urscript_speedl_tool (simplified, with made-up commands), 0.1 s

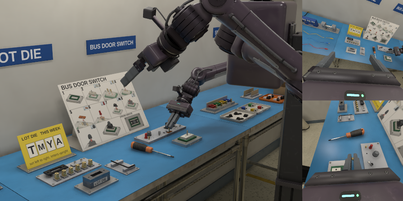R 82 536 1548, -50 66 -57, -76 -1 65, 6. L -28 182 941, -55 64 54, 59 -16 79, 110. Base. Camera 1510, 0 26 97, 100 0 0

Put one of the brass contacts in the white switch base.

right: speedl(in_tool([-0.034, -0.144, -0.088, 0.00, 0.00, 0.00]), a=5)
right: rq_move(255)
left: speedl(in_tool([0.000, 0.000, 0.000, 0.00, 0.00, 0.00]), a=5)
left: rq_move(0)
set_base([0.000, 0.000, 0.00])
